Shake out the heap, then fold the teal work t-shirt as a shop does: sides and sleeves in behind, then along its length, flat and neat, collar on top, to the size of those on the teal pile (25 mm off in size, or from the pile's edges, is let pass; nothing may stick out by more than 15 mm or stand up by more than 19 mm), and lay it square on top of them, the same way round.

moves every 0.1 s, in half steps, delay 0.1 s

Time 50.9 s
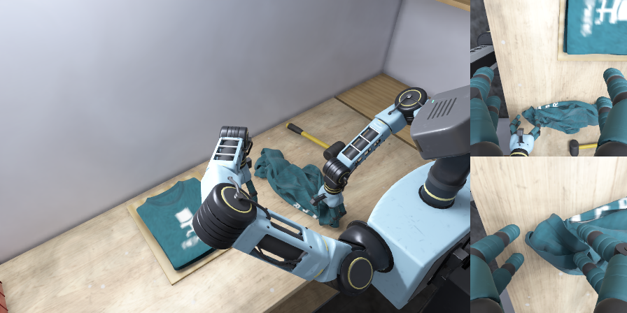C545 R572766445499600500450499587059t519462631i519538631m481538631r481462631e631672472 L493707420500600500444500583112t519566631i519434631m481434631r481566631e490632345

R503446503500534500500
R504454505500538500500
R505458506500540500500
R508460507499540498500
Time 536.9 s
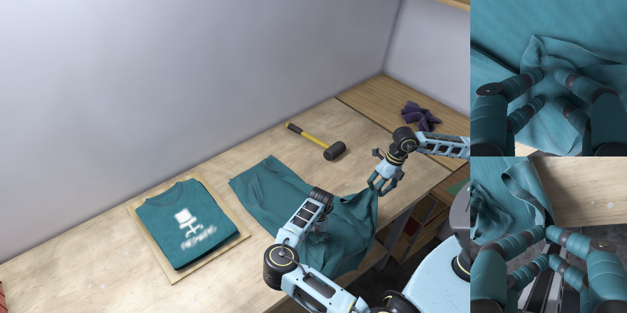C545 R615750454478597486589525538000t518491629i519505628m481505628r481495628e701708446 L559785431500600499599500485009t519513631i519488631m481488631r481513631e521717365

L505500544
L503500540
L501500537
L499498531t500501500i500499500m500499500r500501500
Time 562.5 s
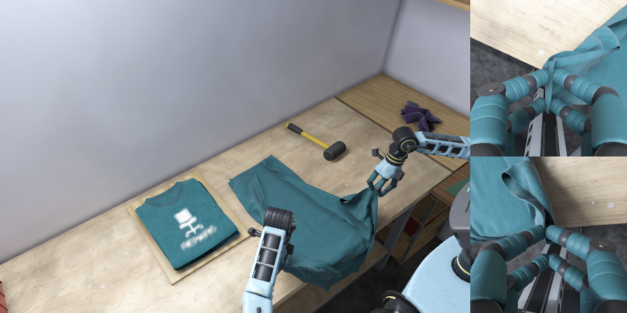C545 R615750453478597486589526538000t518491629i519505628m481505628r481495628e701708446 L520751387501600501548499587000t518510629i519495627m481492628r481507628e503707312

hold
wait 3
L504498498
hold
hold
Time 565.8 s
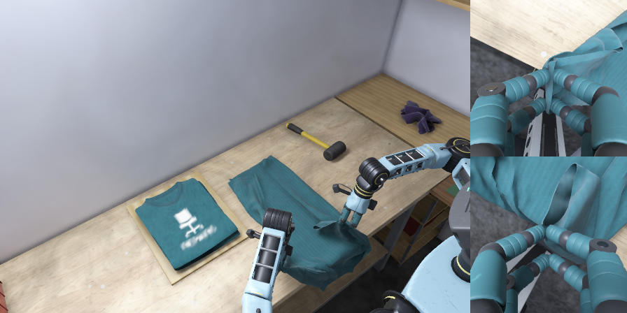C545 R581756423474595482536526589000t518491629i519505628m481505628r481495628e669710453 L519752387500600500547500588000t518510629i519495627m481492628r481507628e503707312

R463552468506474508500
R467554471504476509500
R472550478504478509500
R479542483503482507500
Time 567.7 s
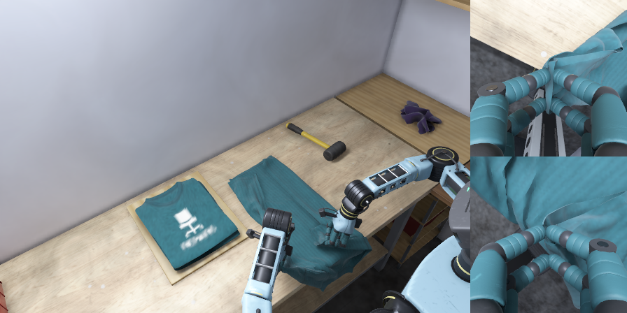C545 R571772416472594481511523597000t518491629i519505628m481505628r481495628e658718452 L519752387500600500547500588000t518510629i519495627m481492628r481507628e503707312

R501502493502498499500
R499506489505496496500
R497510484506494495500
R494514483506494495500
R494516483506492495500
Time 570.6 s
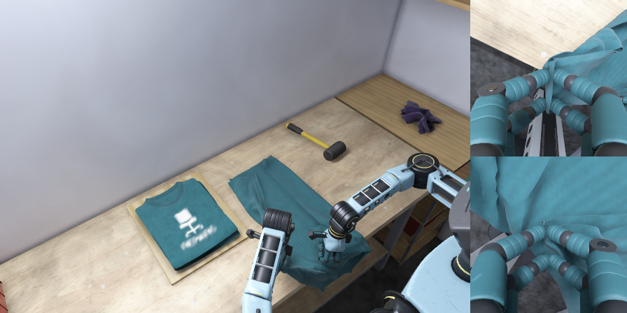C545 R567786410486598490500510599000t518491630i519506628m481506629r481495628e643720447 L519752387500600500547500588000t518510629i519495627m481492628r481507628e503707312

R503500497t501491502i500513503m500512503r500488503
R502500495t500491502i500512503m500511502r500489502
R502500495t500495501
R503496492i500503500m500505500
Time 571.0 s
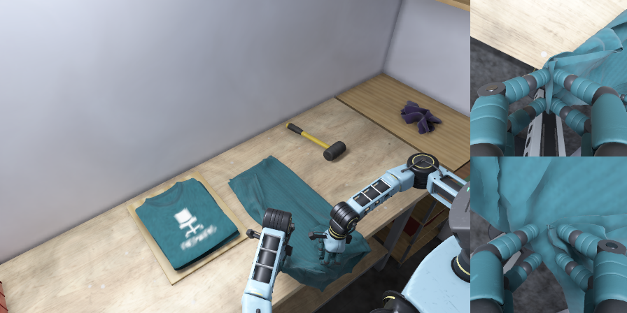C545 R567786409486598490500510600019t519482631i519517631m481516631r481483631e643720447 L519752387500600500547500588000t518510629i519495627m481492628r481507628e503707312

R502492490m500505500r500498500
R501486488503500501500i500501500
R504480489t500499500r500498500
R506470495m500501500
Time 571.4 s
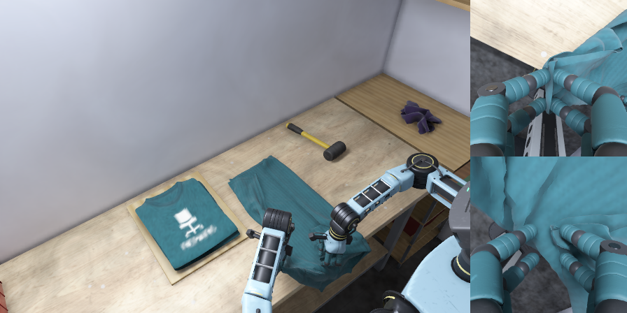C545 R567785407486599491500509600022t519481631i519519631m481521631r481481631e642719447 L519752387500600500547500588000t518510629i519495627m481492628r481507628e503707312

R509460500t500498500i500502500r500498500
R511448510
R516440517t500498500i500502500m500501500r500498500
R519442522500504500500r500499500
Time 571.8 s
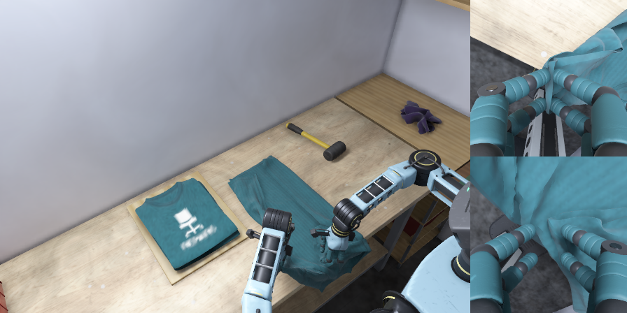C545 R568778408485599491500509600026t519479631i519521631m481521631r481479631e643717448 L519752387500600500547500588000t518510629i519495627m481492628r481507628e503707312

R520448528500508500500i500502500r500499500
R517456541503518501500i500501500m500501500
R512462556504528500500t500499500i500501500m500501500r500499500
R508468575505534502500
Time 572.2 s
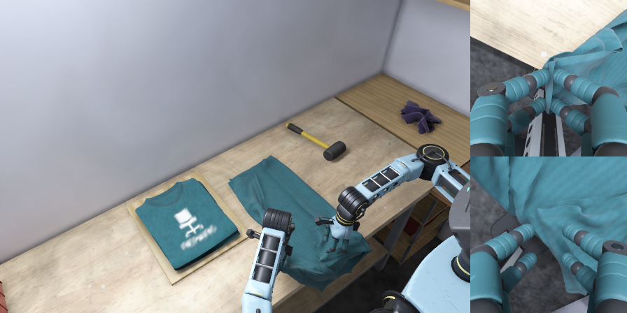C545 R571769413484598493506508599028t519478631i519522631m481522631r481478631e648712450 L519752387500600500547500588000t518510629i519495627m481492628r481507628e503707312

R504470591505536502500t500499500i500501500m500501500r500499500
R499472604507536501500r500499500
R491474610508536503500t500499500i500501500m500501500r500499500
R485478610508538503500i500501500
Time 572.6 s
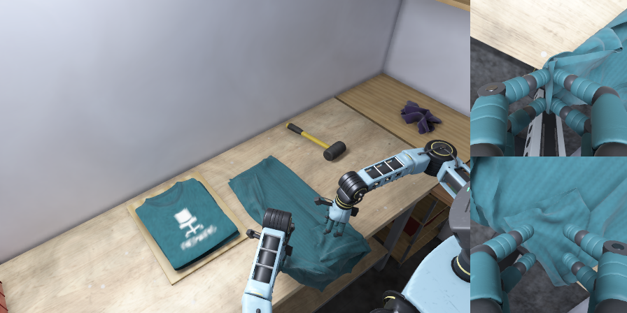C545 R571765429483598499526505596030t519477631i519523631m481523631r481477631e653710451 L519752387500600500547500588000t518510629i519495627m481492628r481507628e503707312

R479484607508538503500m500501500r500499500
R472490597508538503500
R465494587509536505500
R460496576510536508500
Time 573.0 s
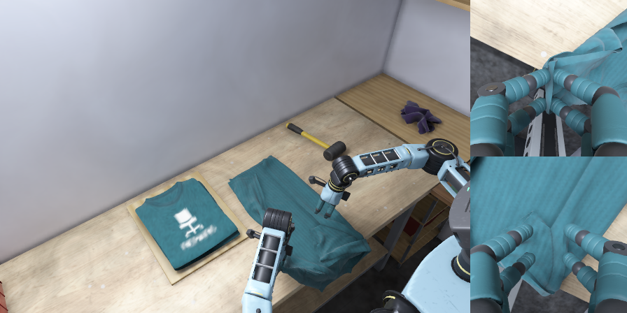C545 R567762447482598507546502589031t519476632i519524631m481524631r481476631e653708451 L519752387500600500547500588000t518510629i519495627m481492628r481507628e503707312

R457498568514536511500
R458500566517536512500
R457500564517536514500
R458500561516534515500
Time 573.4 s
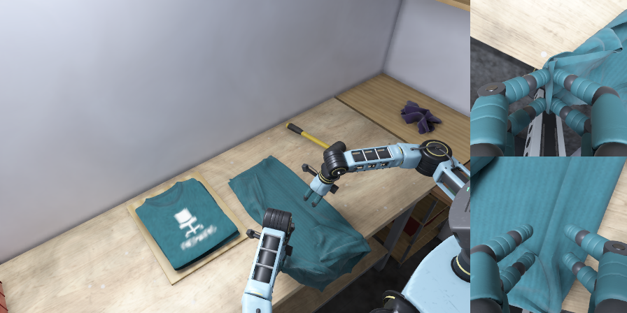C545 R559762459480596517564500577032t519476632i519524631m481524631r481476631e648708450 L519752387500600500547500588000t518510629i519495627m481492628r481507628e503707312

R459500559515532513500
R464500552514528511500
R469500543511524510500
R475498536511520510500
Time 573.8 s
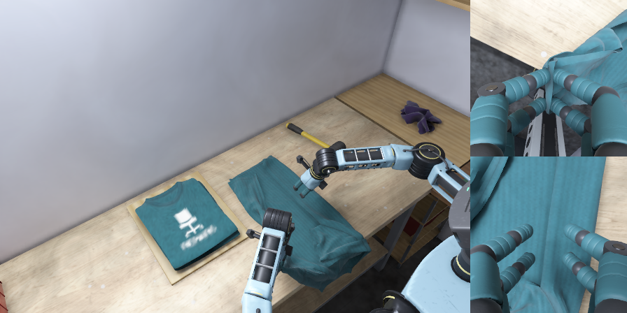C545 R553762469478593528577499564032t519476632i519524631m481524631r481476631e642708448 L519752387500600500547500588000t518510629i519495627m481492628r481507628e503706312

R479500527509516509500
R487500519507512506500
R492500512
R496500506503504501500
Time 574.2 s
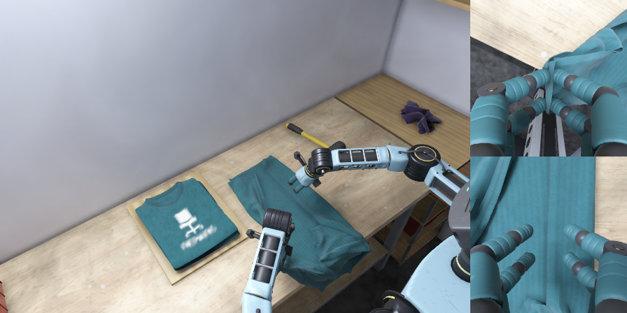C545 R549762474477591534582499557032t519476632i519524631m481524631r481476631e638709446 L519752387500600500547500588000t518510629i519495627m481492628r481507628e503706312

hold
hold
R504498498
R504498498501500502500
hold
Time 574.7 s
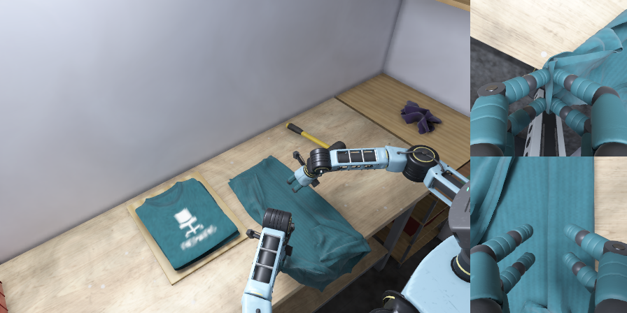C545 R548762475477591535583499556032t519476632i519524631m481524631r481476631e637709445 L519752387500600500547500588000t518510629i519495627m481491628r481507628e503707312

hold
hold
R498498501
R491498504
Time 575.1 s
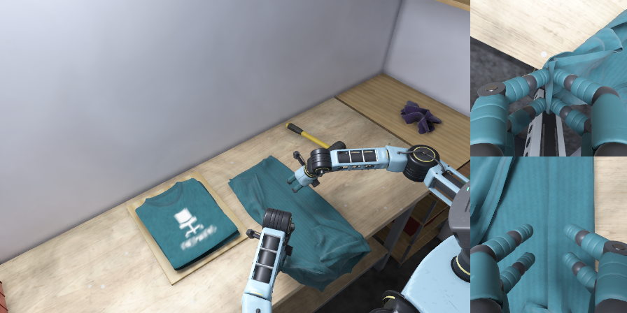C545 R548762475477591536583499556032t519476632i519524631m481524631r481476631e637709445 L519752387500600500547500588000t518510629i519495627m481492628r481507628e503707312

R477500508501500502500
R464500512503500503500
R456500514
R452498515504500505500
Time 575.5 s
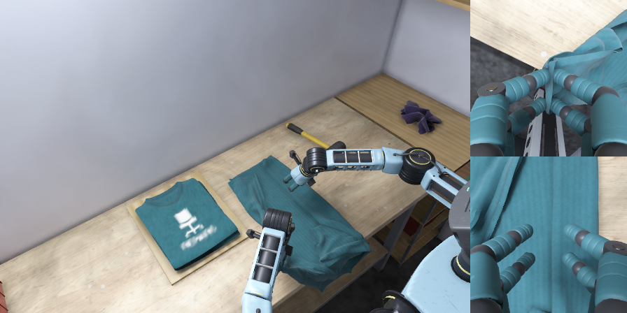C545 R544762477476590536583500556032t519476632i519524631m481524631r481476631e634709443 L519752387500600500547500588000t518510629i519495627m481492628r481507628e503707312

R452498515504500505500
R454498515504500505500
R461498511
R475498507503500503500
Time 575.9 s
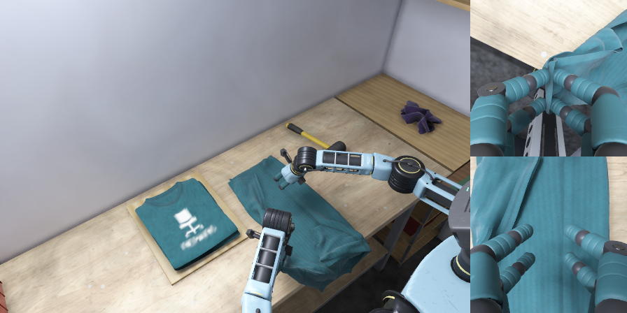C545 R535762480475589537583500556032t519476632i519524631m481524631r481476631e624710436 L519752387500600500547500588000t518510629i519495627m481492628r481507628e503706312

R488498503
hold
hold
hold
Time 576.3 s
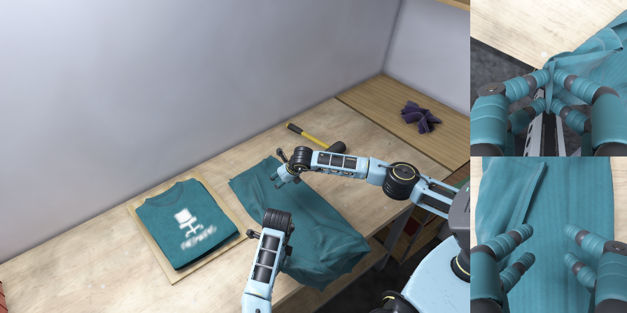C545 R532762481474589538583500556032t519476632i519524631m481524631r481476631e618711430 L519752387500600500547500588000t518510629i519495627m481492628r481507628e503706312

hold
hold
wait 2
R507498497
hold
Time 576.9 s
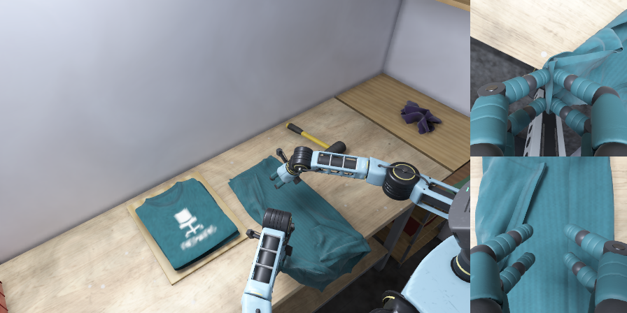C545 R532762481474589539583500556032t519476632i519524631m481524631r481476631e618711430 L519752387500600500547500588000t518510629i519495627m481492628r481507628e503706312

hold
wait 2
R506498499
R511498499 L505498502 B501500502
R516498501501502502500 L508498503500502500500 B501500504
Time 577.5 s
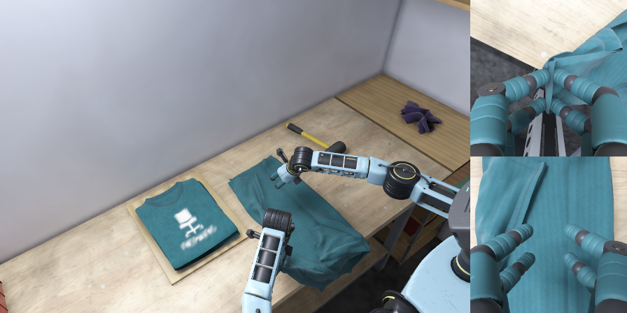C545 R533762481474589539583500556032t519476632i519524631m481524631r481476631e618711431 L519752387500600500547500588000t518510629i519495627m481492628r481507628e503706312

R520498504 L511498506 B502501505
R525498506500504500500 L514498507500504500500 B503501506
R530498508500504500500 L516498510500504500500 B503501508
R535500510500506500500 L518498511500504500500 B504501511
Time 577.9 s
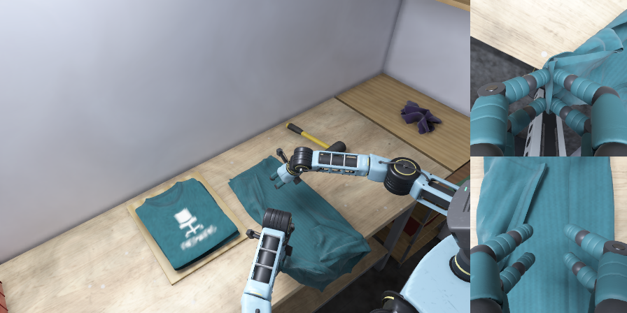C545 R532762481474588539583500556032t519476632i519524631m481524631r481476631e620711435 L519752386500600500547500588000t518510629i519495627m481491628r481507628e503706312

R543498511500506500500 L522498514500506500500 B505501512
R547498511500506500500 L525498515500506500500 B505501514
R552498513500506500500 L526500519500508500500 B505502515
R558498515500508500500 L529498520500508500500 B506502516
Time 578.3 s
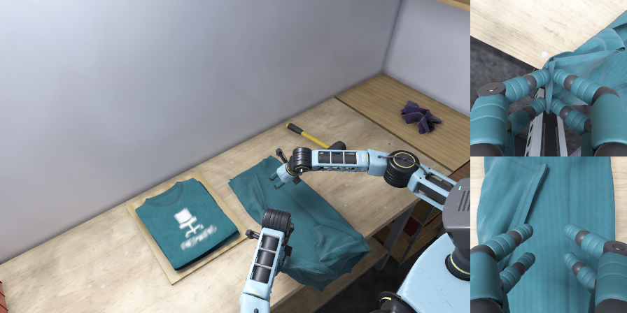C545 R532762480474588539583500556032t519476632i519524631m481524631r481476631e621710441 L518752386500600500547500588000t518510629i519495627m481491628r481507628e502706312

R560498516500510500500 L532498521500508500500 B507502518
R564498519499510498500 L533498524500510500500 B508502519
R568500519499510498500 L536498525500510500500 B508502520
R572500522499510498500 L536500525502510499500 B508502521
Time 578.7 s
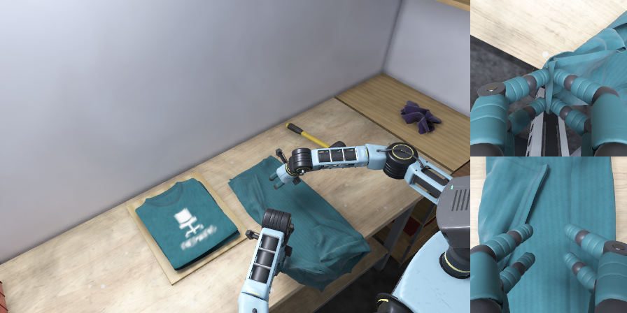C545 R532762480473588539583500556032t519476632i519524631m481524631r481476631e623709449 L518751386500600500547500588000t518510629i519495627m481491628r481507628e501706312

R576498522500512500500 L538498526502510499500 B508503522
R578498521500512500500 L541498527500512500500 B509503523
R579498523500512500500 L541498527500512500500 B509502524
R580500525497512499500 L540500530500512500500e500490544 B509502524
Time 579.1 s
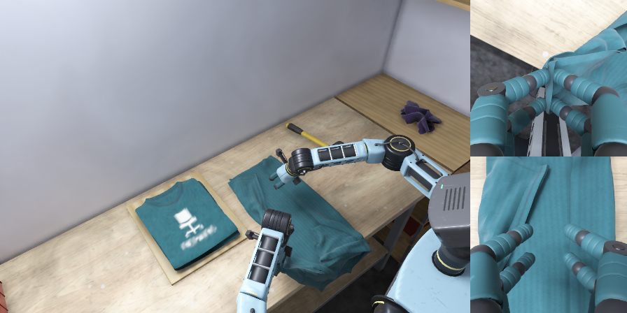C545 R532762480473588539583500556032t519476632i519524631m481524631r481476631e623708457 L518751386500600500547500588000t518510629i519495627m481492628r481507628e499706312

R583498528497512499500e567490526 L543500531500512500500 B510503524
R586498524499514498500 L543498531500512500500 B510503525
R583498523499514498500 L542498529502512499500 B510503526
R585500523499514498500 L542498529502512499500 B509503526
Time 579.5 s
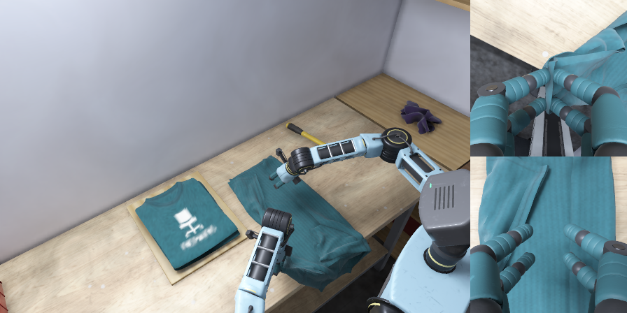C545 R532762480473588539583500556032t519476632i519524631m481524631r481476631e623707465 L518752386500600500546500589000t518510629i519495627m481492628r481507628e498704313

R584498525500512500500 L545498530502512499500 B510503525
R584498525500512500500 L543498531500514500500 B510503525
R584500525499512498500 L543500531500514500500 B510503524
R582500524499514498500 L540500530500512500500 B509502524
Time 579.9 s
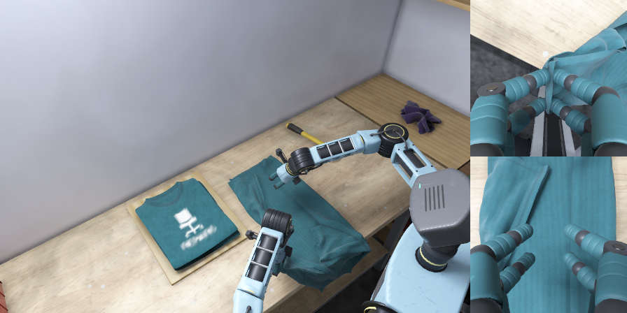C545 R532762480472588539582501557032t519476632i519524631m481524631r481476631e622706471 L518751386500600500546500589000t518510629i519495627m481492628r481507628e496703313

R581498522501514497500 L541500527500512500500 B509502524
R579498523501514497500 L541498527502512499500 B509503523
R576498522499512498500 L538498526502512499500 B508503522
R571500520499510498500 L536498525502510499500 B508502521
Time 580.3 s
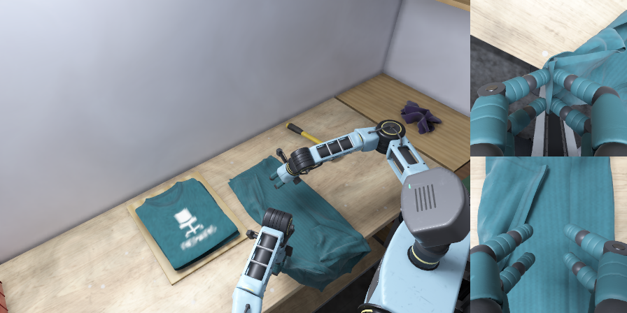C545 R532762480473588539583500556032t519476632i519524631m481524631r481476631e621707475 L519751386500600500547500588000t518510629i519495627m481492628r481507628e495703313

R568498519500510500500 L535498524500510500500 B508502520
R564498519500510500500 L533500524500510500500 B507502519
R559500519500510500500 L530500522500508500500 B507502518
R557498514499510498500 L528500518500508500500 B506502517
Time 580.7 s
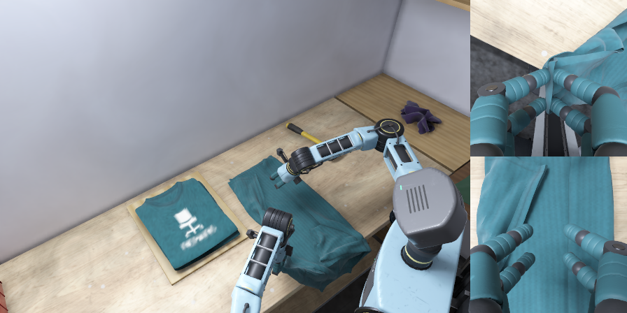C545 R533762480473588539583501556032t519476632i519524631m481524631r481476631e621707478 L519752386500600500547500588000t518510629i519495627m481492628r481507628e495703314

R552498513499508498500 L525498517500508500500 B506502515
R547498511501508497500 L525498515 B505501514
R543498511502506499500 L522498514502506499500 B505501512
R537500509500506500500 L518500511502506499500 B504501510
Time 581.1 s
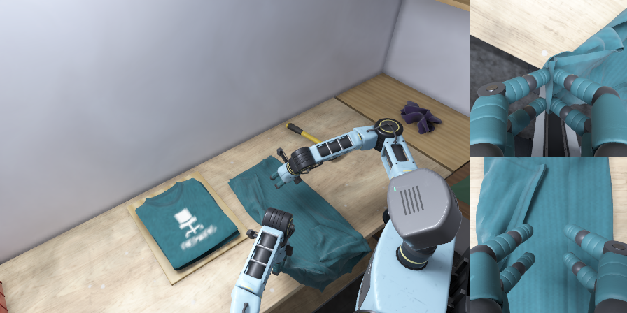C545 R533762480474588539583500556032t519476632i519524631m481524631r481476631e621708479 L519751386500600500547500588000t518510629i519495627m481492628r481507628e494702314

R532498507 L517500508 B503501509
R524498504500504500500 L513500505500504500500 B503501507
R520498504 L511498504 B502501505
R514498502 L508498503500502500500 B501500503
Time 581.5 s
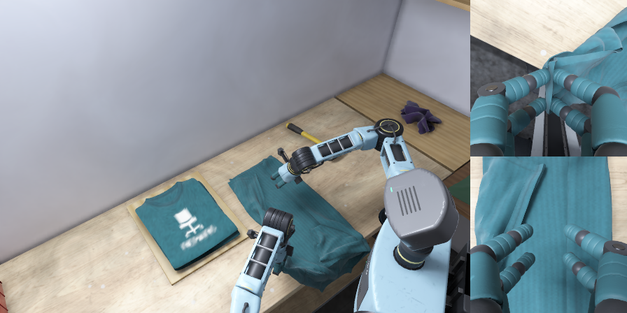C545 R533762480473588539583501556032t519476632i519524631m481524631r481476631e622709480 L519752386500600500547500588000t518510629i519495627m481492628r481507628e494702314

R509498500500502500500
hold
hold
hold
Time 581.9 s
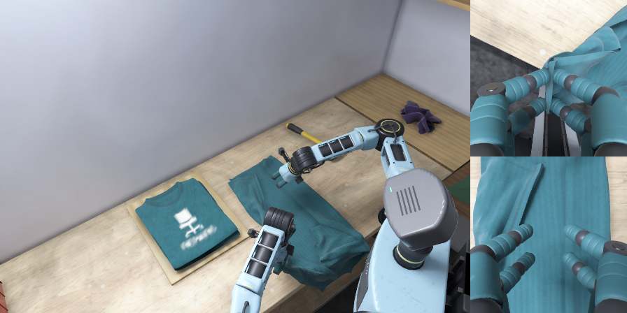C545 R534762481474588539583501555032t519476632i519524631m481524631r481476631e622709480 L520751387500600500547500588000t518510629i519495627m481492628r481507628e494702314

hold
R496500502
R493502508
R482504517503500501500
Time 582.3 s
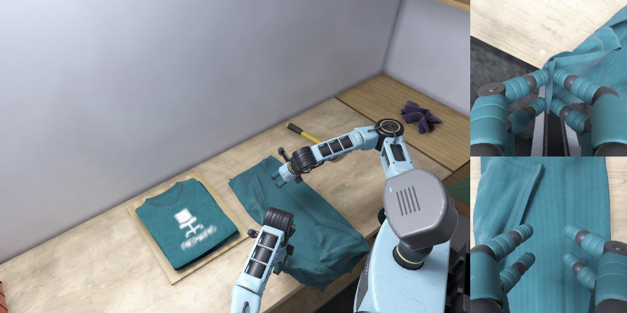C545 R534762481474588539583500555032t519476632i519524631m481524631r481476631e622709480 L520751387500600500547500588000t518510629i519495627m481492628r481507628e494702314

R472508526503500503500
R463510535506500504500
R459512541
R458512543506500504500
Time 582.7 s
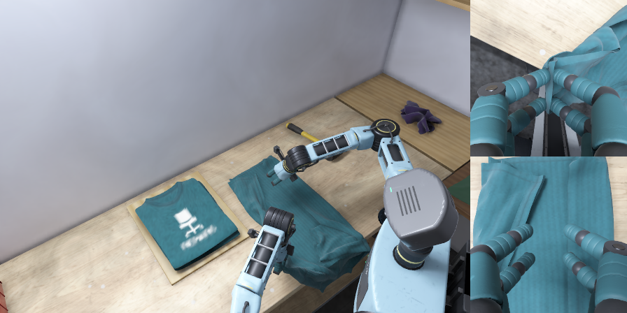C545 R529763486473587540583500555032t519476632i519524631m481524631r481476631e619709480 L520751387500600500547500588000t518510629i519495627m481492628r481507628e494702314

R456512544506500504500
R456512544506500504500
R456514542506500504500
R456512542506498504500
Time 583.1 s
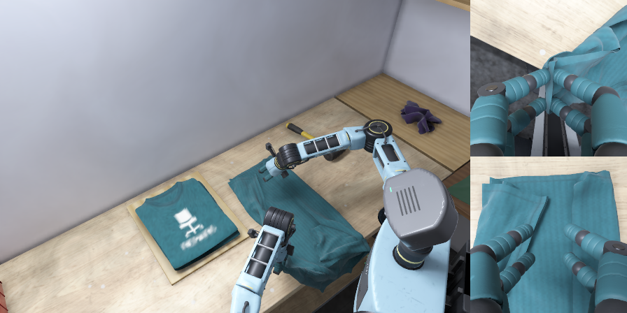C545 R522766494472586543583500555032t519476632i519524631m481524631r481476631e613710480 L520751387500600500547500588000t518510629i519494627m481492628r481507628e494702314

R456512542507498506500
R456512544
R455512545505500506500
R455512545504500505500
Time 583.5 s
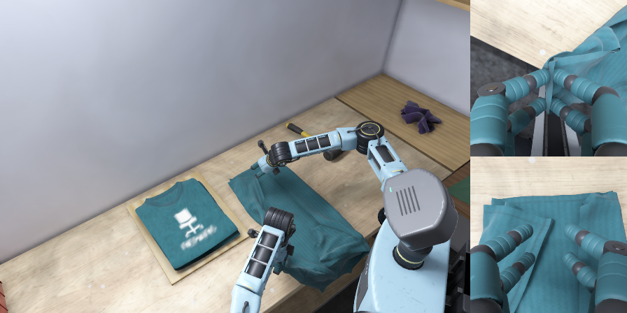C545 R514768502470584545583500556032t519476632i519524631m481524631r481476631e607711480 L520751387500600500547500588000t518510629i519494627m481492628r481507628e494702314

R456512544506500504500e456502491
R459512541506500504500
R462510537506500504500
R470508527
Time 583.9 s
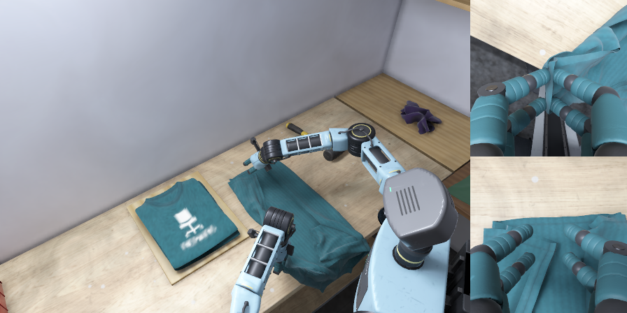C545 R506771510469582547583500555032t519476632i519524631m481524631r481476631e600712478 L520751387500600500547500588000t518510629i519494627m481491628r481507628e494702314

R480504518503500503500
R489500509
hold
hold
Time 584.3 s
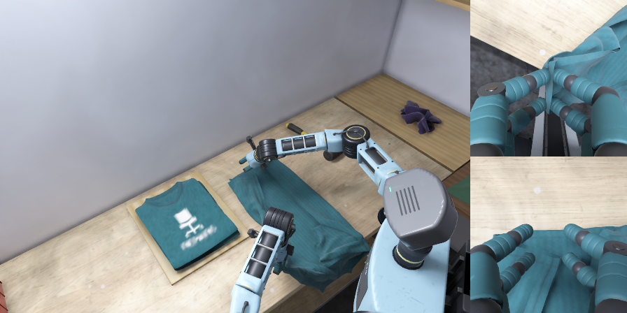C545 R503772514468581548583500555032t519476632i519524631m481524631r481476631e596713477 L520751387500600500547500588000t518510629i519494627m481491628r481507628e494702314

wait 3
R500498496
R497498495
hold
hold
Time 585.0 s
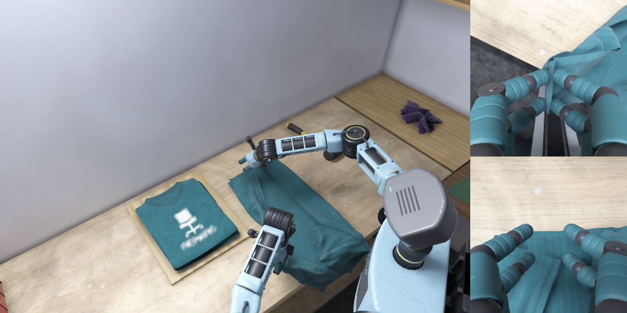C545 R503772514468581549583500555032t519476632i519524631m481524631r481476631e595713477 L520751387500600500547500588000t518510629i519494627m481491628r481507628e494702314

R500498496
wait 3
R505498496
R506498495498504501500m500499500r500501500
R511500491496508502500
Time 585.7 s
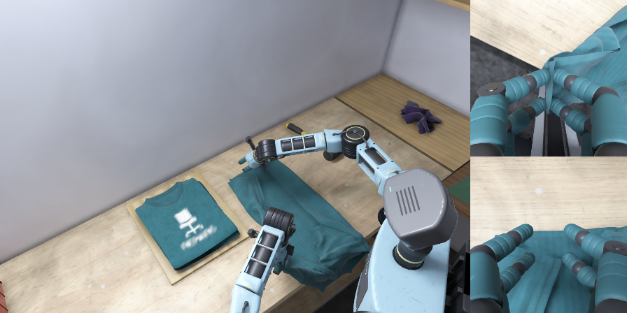C545 R503772513468581549583500555032t519476632i519524631m481524631r481476631e595713477 L520751387500600500547500588000t518510629i519494627m481491628r481507628e494702314

R517502488496512500500t500502500i500498500
R518506487494512501500t500501500i500499500m500499500r500501500
R518508487493514499500t500502500i500498500r500501500
R517512490492514502500i500499500m500499500r500501500
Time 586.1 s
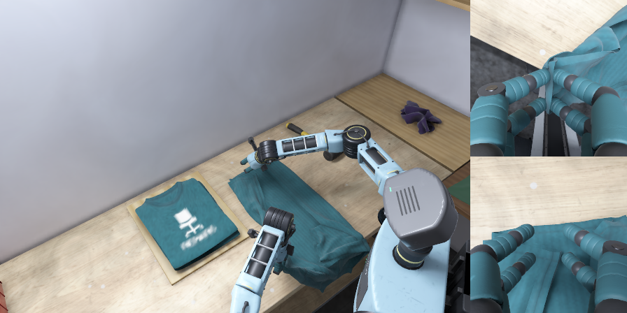C545 R505773512470582548587502550029t519477631i519523631m481523631r481477631e596713477 L520751387500600500547500588000t518510629i519494627m481491628r481507628e494702314

R516514491493514499500t500502500i500499500r500501500
R512518492494514501500t500501500m500499500r500501500
R509518491493514499500t500501500i500499500r500501500
R506520493492514502500m500498500r500501500
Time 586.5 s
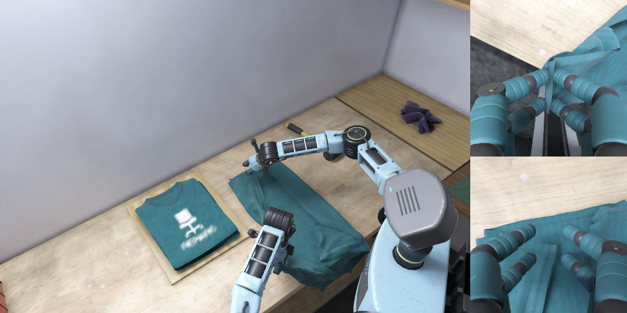C545 R507776511474584547590504543027t519479631i519522631m481522631r481478631e596714477 L520751387500600500547500588000t518510629i519494627m481491628r481507628e494702314

R504524494494514501500r500501500
R505530496496510500500m500499500
R503536497
R501532497
